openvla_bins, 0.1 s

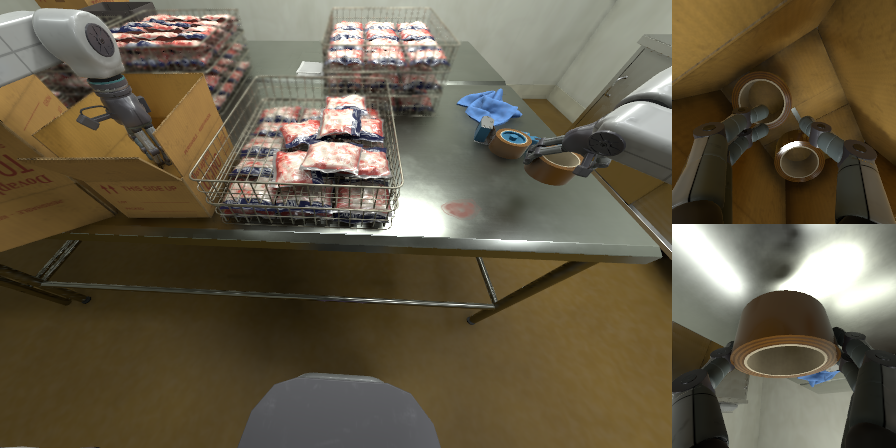R 552 -154 561, 25 13 96, -89 -36 28, 95, tips 0 -56 146, 12 56 147, -12 57 147. L -453 -166 565, -4 66 75, -84 -43 34, 33, tips 0 26 145, 12 -25 147, -12 -25 147. Camera 485, -1 -60 -80

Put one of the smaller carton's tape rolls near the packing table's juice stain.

131 137 141 128 128 128 163 128 128 128 128 128 128 128 128 128 128 134 135 128 128 128 69 128 128 128 128 128 128 128 128 128
